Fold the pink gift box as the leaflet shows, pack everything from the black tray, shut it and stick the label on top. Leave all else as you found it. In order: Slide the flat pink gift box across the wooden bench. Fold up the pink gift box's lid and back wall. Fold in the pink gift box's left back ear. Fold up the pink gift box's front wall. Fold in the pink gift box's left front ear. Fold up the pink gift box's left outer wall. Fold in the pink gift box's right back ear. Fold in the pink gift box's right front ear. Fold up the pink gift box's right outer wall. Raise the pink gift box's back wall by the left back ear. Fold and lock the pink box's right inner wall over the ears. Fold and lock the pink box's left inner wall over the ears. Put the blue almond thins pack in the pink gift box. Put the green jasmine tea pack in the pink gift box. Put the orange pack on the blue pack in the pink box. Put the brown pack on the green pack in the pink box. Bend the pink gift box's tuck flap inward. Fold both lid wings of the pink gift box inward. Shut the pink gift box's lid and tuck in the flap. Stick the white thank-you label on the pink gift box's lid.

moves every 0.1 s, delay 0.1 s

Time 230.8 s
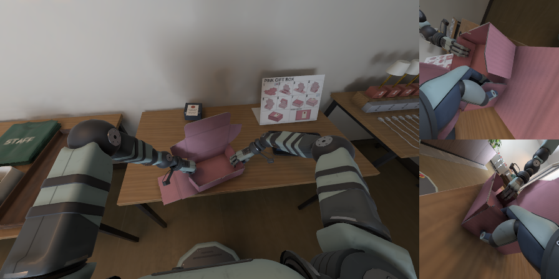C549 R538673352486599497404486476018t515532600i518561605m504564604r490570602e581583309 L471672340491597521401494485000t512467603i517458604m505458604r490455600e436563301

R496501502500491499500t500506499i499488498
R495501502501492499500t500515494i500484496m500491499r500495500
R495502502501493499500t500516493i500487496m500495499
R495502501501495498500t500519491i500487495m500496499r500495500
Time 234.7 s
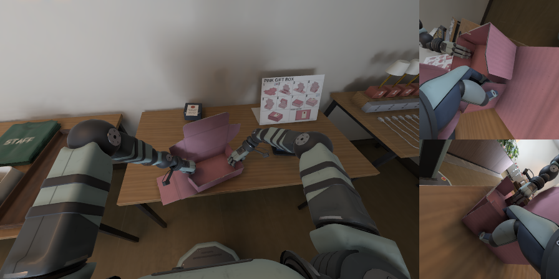C549 R534675354495600498410494458012t514528603i518552604m503554604r489555602e569584313 L471672340490597521401493485000t512467603i517458604m505459604r490455600e436563301

Rt502519493i499493498m500497499r500498500
Rt503529485i499486495m501494498r500497499
Rt503530484i499486494m501494498r500496499
Rt503529484i500487495m500494498
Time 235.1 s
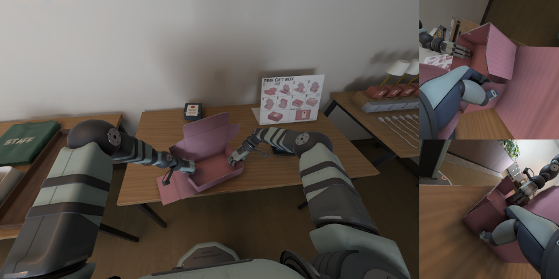C549 R535675354495600498409495458007t515531603i517550604m503551603r490553601e569584313 L471672340490597521401493485000t512467603i517458604m505459604r490455600e436563301

Rt503525486i500486495
Rr500498500
Rt503524486
R495503498t503523488i498488495m501496499
R494507497t502520490i498490496m500497499
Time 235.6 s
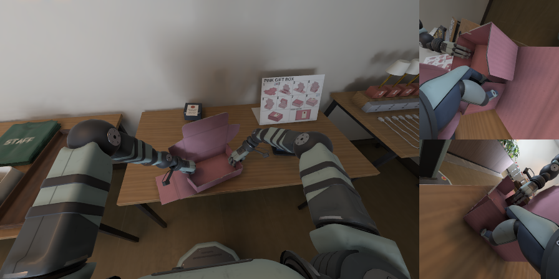C549 R534675354495600498409495458004t515534602i519549604m503550603r489551601e569584313 L471672340490597521401493485000t513467603i517457604m505459604r490455600e436563301

R494510497t502518491i499491497m500498499
R494513497t500516493i500490496
R495516497
R495518497t500518492i499489496
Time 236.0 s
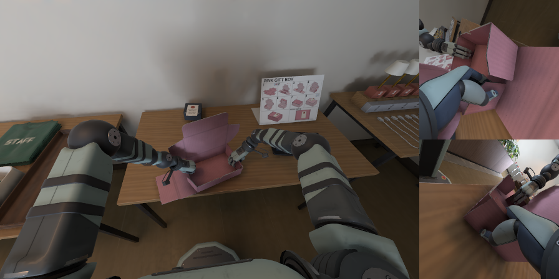C549 R534676355495600499410495458004t516532602i518549604m503550603r489550601e568585314 L471672341490597521401493485000t513467603i517457604m505459604r490455600e436563302

R496517497t500521491i499489496m500498500r500499500
Rt500522490
Rm500498499r500499500
Rt500521490
Rt500519492i499491496r500499500
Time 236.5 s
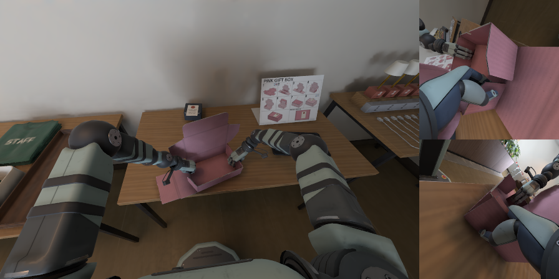C549 R534677355495600499410495458004t516532602i518548604m503549603r489549601e567587314 L471672342490597521401493485000t513467603i517457604m505459604r490455600e436564303

R498511498t500509497i499496499m500499500
R501504499t500499500i500501500m500500501r500501500
R501502500m500501500
R501502500m500501500r500502500
R500499498t500500499i500501500m500501500
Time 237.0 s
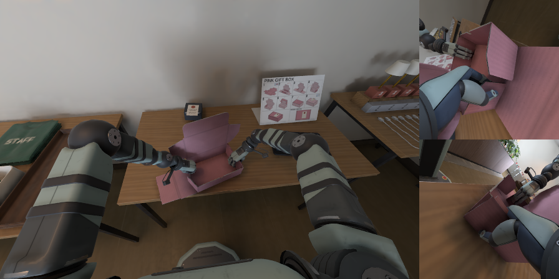C549 R535676354495600498410495457007t516530603i518549604m503550603r489550601e568586313 L471672341491597521401494485000t513467603i517457604m505459604r490455600e436563302

R498495494500502500500m500501500
R498495494t500501500r500501500
Ri500499500
hold
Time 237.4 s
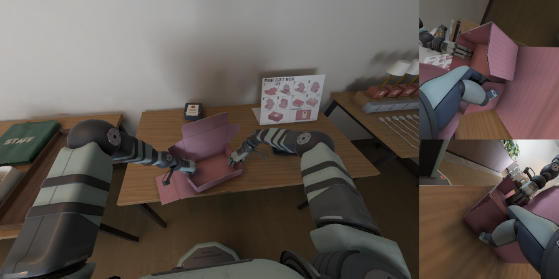C549 R534675353495600499409495459011t515527603i518551604m503551603r489551601e570583313 L471672340490597521401493485000t513467603i517457604m505459604r490455600e436563301

R499499498t499500501i500503501m500503502r500501501
Rt498496501m500499502r500498501
Rm500497501r500496501
Rm500495500r500499500
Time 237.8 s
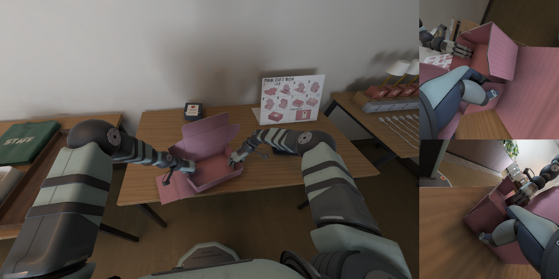C549 R534675352495600498409495459015t514525604i518554605m503553605r489552602e570582313 L471672340490597521401493485000t513467603i517457604m505459604r490455600e436563301

R500500500t500508498i500495499m500498499r500497499
Rt501521493i499488496m501495497r501496498
Rt503531486i499483493m501492495r501495498
Rt503529486i499486494m501492496r501495498
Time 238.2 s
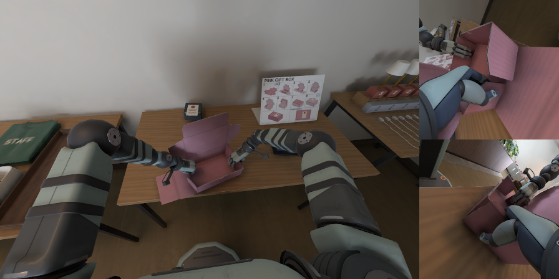C549 R534675352495600498409495459009t513528603i518549604m503550605r489550602e570582313 L471672340490597521401493485000t513467603i517457604m505459604r490455600e436563301

Ri499487494m500493497
Rm500492497
Ri500486494
Rt504526486
hold
Rt504526487m500493497
R496502499t503519491i501491496m500495498r500497499
R496507499t502515494i501494498m500498499r500498499
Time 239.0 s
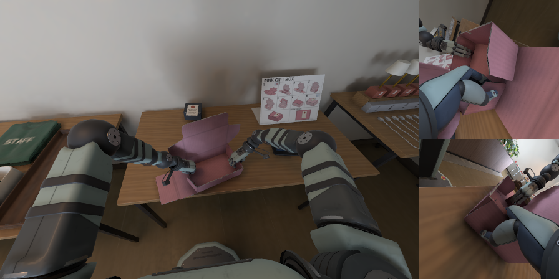C549 R534675352495600498409495459004t513531603i516547604m504548604r490548601e570582313 L471672340490597521401493485000t513467603i517457604m505459604r490455600e436563301

R496509498t501511496i501496499
R496511498t501508498i500498500m500499500r500499500
R496514498
R497515498i500498499r500500501
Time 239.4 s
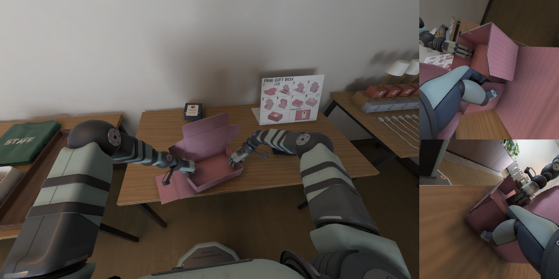C549 R534677353495600499409495459005t513530603i518548604m503548604r490548601e569584313 L471672341490597521401493485000t513467603i517457604m505459604r490455600e436563302

R498515498t500510497
Rt500510497r500499500
Rt500511496i500498499
Rt500513496i500497499m500499499r500498499
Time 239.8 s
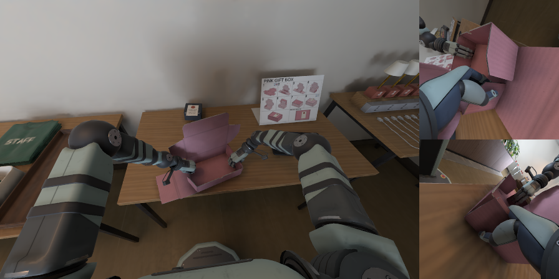C549 R534677354495600500409495459006t514529604i518547604m503547604r490548602e569585314 L471672342490597521401493485000t513467603i517457604m505459604r490455600e436564302

Rt500512496
R498511499t500505499i500499500r500499500
R497506501499500498500t500499500i500501500m500500501r500501500
R497502504500500497500m500501501
R497497506501500497500i500501500m500501500r500501500
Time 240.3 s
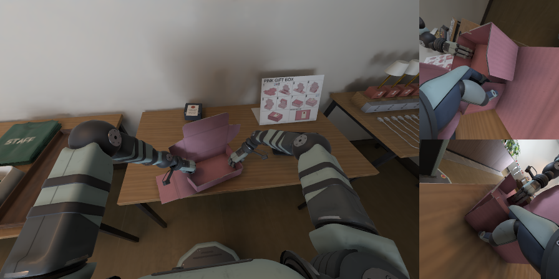C549 R534677354496600500409497459007t515528604i518547604m503547604r490547602e568585314 L471672342490597521401493485000t513467603i517457604m505459604r490455600e436564302

R498496505r500501500
R498497502500500499500
hold
hold
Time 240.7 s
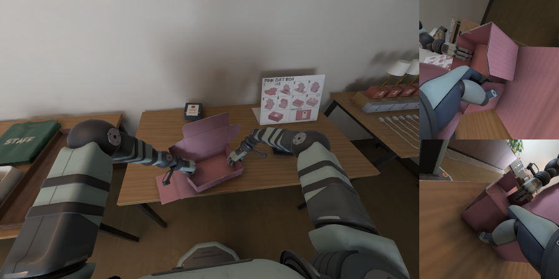C549 R533676354499600500409500459009t514527604i518549604m503549604r490549602e567583313 L471672340490597521401494485000t513467603i517457604m505459604r490455600e436563301

Rt498500500i499503501m500501500
Rt500513496i499496499m500497499r500497500
Rt502525490i499489496m500493498
Rt503530485i499484493m501491496r501495498
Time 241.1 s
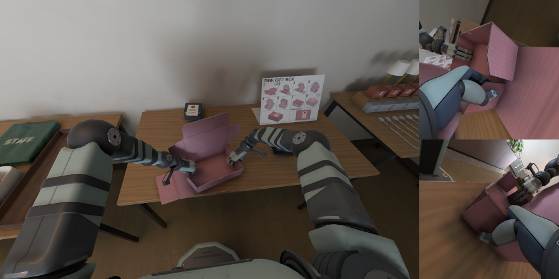C549 R533676355500600500409500459009t514528604i517550604m503549604r490549602e567583313 L471672340490597521401493485000t513467603i517457604m505459604r490455600e436563301

Ri500487494m501492496r501494498
Rt504528485i501485494m501491496
Rm500491496r500495498
Ri497486494r500495498
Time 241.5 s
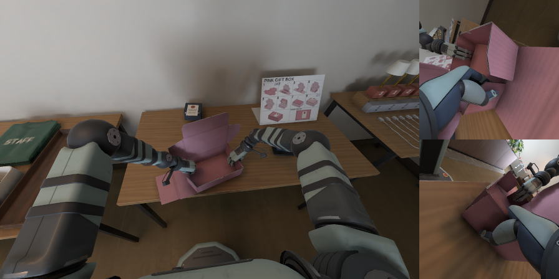C549 R533676355500600501409500459003t514531603i520547604m504547604r490547602e567583313 L471672340490597521401493485000t513467603i517457604m505459604r490455600e436563301

Rt502529484
R500500499499500501500
R500499500499500503500
R500500500498501505500
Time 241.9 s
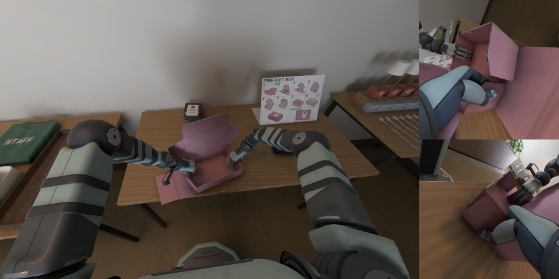C549 R533676354499600500409499458003t514531603i517547604m504547604r489547602e567583313 L471672340490597521401493485000t513467603i517457604m505459604r490455600e436563301

R500500500497501506500
R500500500497500506500i499486493r501494497
R500499501498500505500
R500499500499500504500
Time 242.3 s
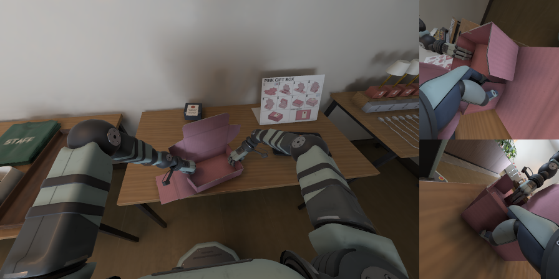C549 R533676354492600497409491459003t514530603i516546604m504546604r489547602e568587313 L471672340490597521401493485000t513467603i517457604m505459604r490455600e436563301

R500499500499501503500
hold
Rt504531484i503488494r501496498
hold
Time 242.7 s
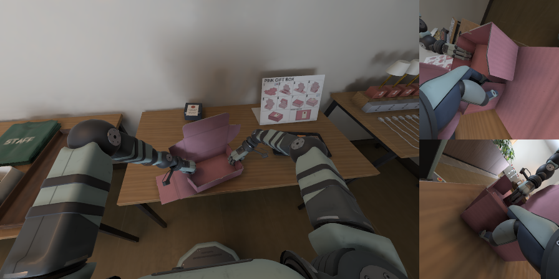C549 R533676355491600496409490459004t514530604i514545603m503546604r489546602e568588313 L471672340490597521401494485000t513467603i517457604m505459604r490455600e436563301

hold
R500503499500500501500
R500507499500500499500
R500510498501500498500
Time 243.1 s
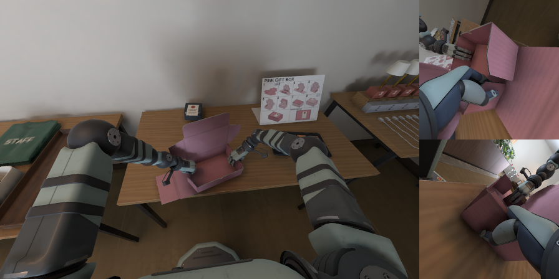C549 R533676355491600497409491459003t515530604i519546604m504546604r490546602e568588313 L471672340490597521401494485000t513467603i517457604m505459604r490455600e436563301

R499513498500501498500
R500514498499501498500t502530484i498487494r500497499
hold
hold
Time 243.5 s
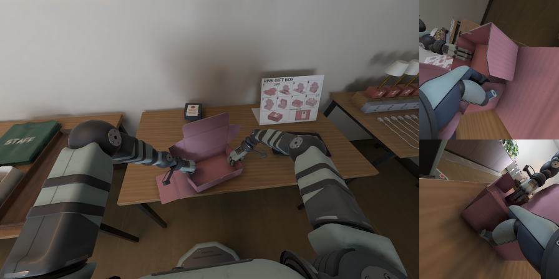C549 R533677356495600499409495459003t515531603i519546604m504546604r490547602e567588314 L471672341490597521401493485000t513467603i517457604m505459604r490455600e436564302

R500515498
R500517498
hold
hold
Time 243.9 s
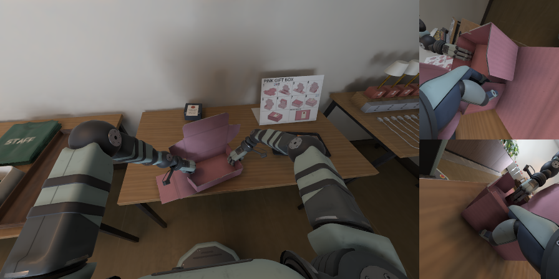C549 R533677357495600499409495459003t515531603i518546604m504546604r490547602e567588315 L471672342490597521401494485000t513467603i517457604m505459604r490455600e436564303

R500502502500500500500
hold
R499503502
hold
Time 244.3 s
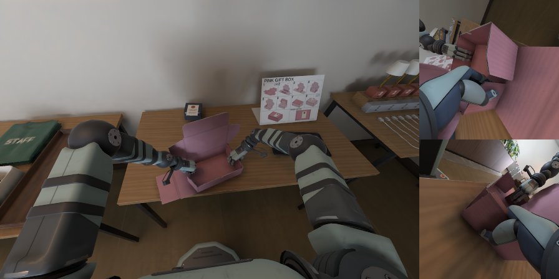C549 R533676356495600499409495458003t515531603i518547604m504547605r490547602e567587313 L471672341491597521401494485000t513467603i517457604m505459604r490455600e436563301

hold
R499500500500500500500
hold
hold
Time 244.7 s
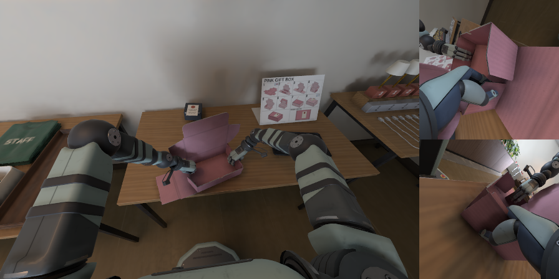C549 R533676356495600499409495458003t515531603i518547604m504547605r490547602e567587313 L471672341490597521401493485000t513467603i517457604m505459604r490455600e436563301

hold
hold
R499500500500500500500
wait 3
Rt501520491i499490496m500494497r500497499
Rt500505498i500498499m500499499r500499500
Rt500501500i500499500m500499500r501500500
Rt500501500i500499500m500499500r500499500
Ri500499500m500499500
R500500499r500499500
hold
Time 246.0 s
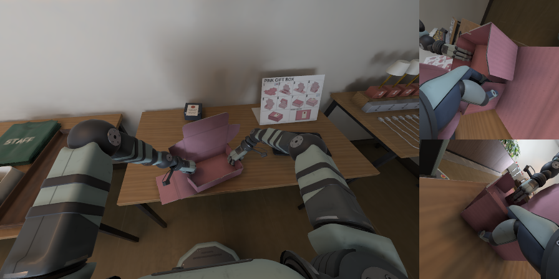C549 R533676356495600499409495458007t515528604i518548605m503548605r490548603e567586313 L471672340490597521401493485000t513467603i517457604m505459604r490455600e436563301

Rt500503499r500499499
Rt500504499i500498499m500498499
hold
Rt498502499i499501500m500499499
Rt498505499i499499500m500498499
Rt499509497i499496499m500497499
Rt500513496i499493498m500496499r500498499
Rt500512496i500494498
R499499500499501500500t500510497i500495498
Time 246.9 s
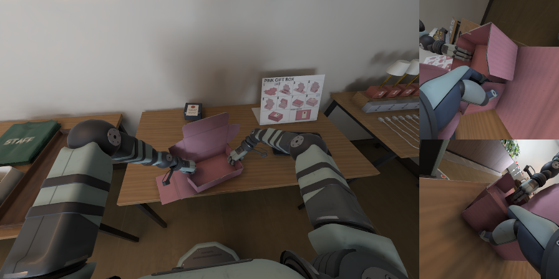C549 R533676356495600499409495458005t514530604i517547605m503548605r489548602e567586313 L471672340490597521401493485000t513467603i517457604m505459604r490455600e436563301

Rt500508498i500497499
Rt500506498i500498499m501498499
Rt500505499i500499500r500499500
Rt500503499i500499500
R500500500i500499500m500499499
R500508499t500502500i499500500
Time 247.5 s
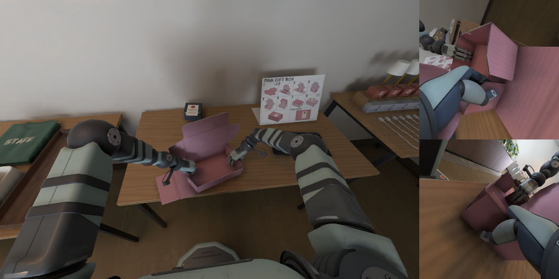C549 R533676356495600498409495459006t514529604i518548605m504548605r489548602e567586313 L471672340490597521401493485000t513467603i517457604m505459604r490455600e436563301

R499519496
R500522495t500503499i500499500
R501523495t499503499
R502524495i501500500
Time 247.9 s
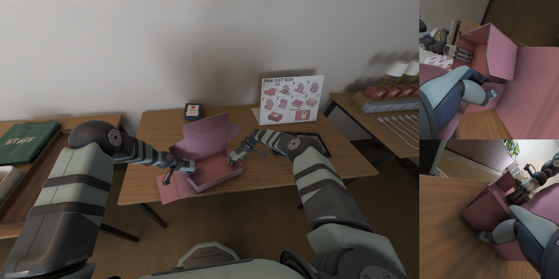C549 R533678357495600500409495459008t514527605i517548605m504547605r489547602e567589314 L471673342490597522401494485000t512467603i517457604m505459604r490455600e437564303

R502526495
Rt499505498
R501502503500500500500t499506498i499499499m500499500 L501502503500500500500
R501503503
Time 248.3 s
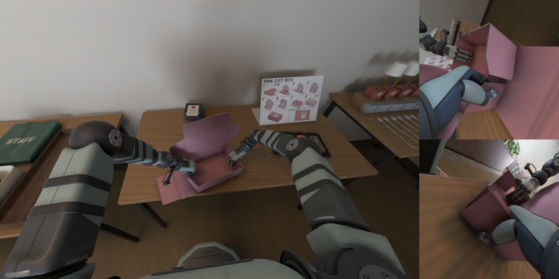C549 R533678358495600501409496459009t514526604i518548605m504547605r489547602e566590315 L471672342491597522401494485000t513467603i517457604m505459604r490455600e437564303

Rr501499500
hold
hold
R500504498
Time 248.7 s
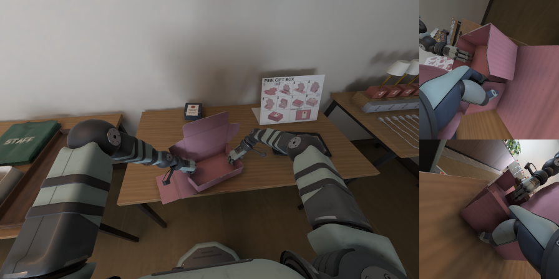C549 R533677357495600501409496459008t514527604i517547604m504547605r490547602e566587313 L472672341491597522401494485000t513467603i517457604m505459604r490455600e436563301

R500500498t500503500
R500497498t500499500m500501500r499500500
R500497498i500501500r500501500
Rt500501500i500499500m500499500r500499500
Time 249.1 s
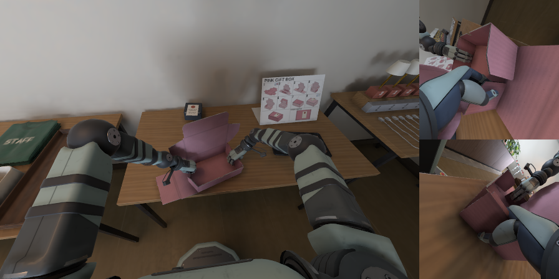C549 R533677357495600501409496458009t513526605i517547604m504548605r489547603e567587313 L472672340491597522401494485000t513467603i517457604m505459604r490455600e436563300

Rt500501500i500500499m500499500r501500500
Rt500500499i500501500m500501500r500501500
Rt500496499i500505500m500505499r500505500
Rt500492500i500511501m500513500r500507499
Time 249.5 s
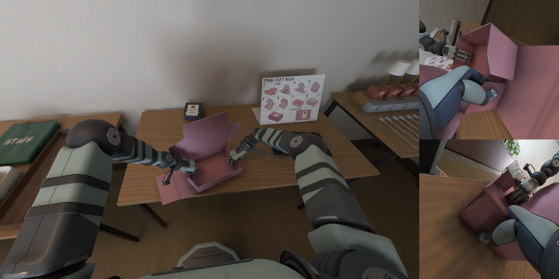C549 R533676356495600500409496459011t513525604i517549604m504549605r490549603e567586313 L472672340491597522401494485000t513467603i517457604m505459604r490455600e436562300

Rt500489500i500516500m500515499r500511499
Rt499494501i500512501m500511500r500509499
Rt499498500i500504500m500504500r500508499
Rr500507500
